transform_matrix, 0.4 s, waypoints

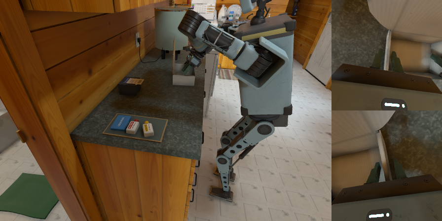R 514 -198 38, 51 17 -84, 32 -95 0, 36. L 428 20 106, 53 12 -84, 22 -98 0, 24. Base. Camera 97 1127 564, 32 -76 -56, -92 -40 1
right matrix: 0.800 0.316 0.510 0.514 0.267 -0.949 0.170 -0.198 0.538 0.001 -0.843 0.038; gripper: 0.036
left matrix: 0.820 0.215 0.530 0.428 0.178 -0.977 0.121 0.020 0.544 -0.005 -0.839 0.106; gripper: 0.024
base: 0.000 0.000 0.000

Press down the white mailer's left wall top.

right matrix: 0.797 0.315 0.515 0.510 0.265 -0.949 0.170 -0.200 0.542 0.001 -0.840 0.044
left matrix: 0.815 0.241 0.527 0.428 0.197 -0.970 0.140 0.018 0.545 -0.010 -0.838 0.098
base: -0.001 0.000 0.000
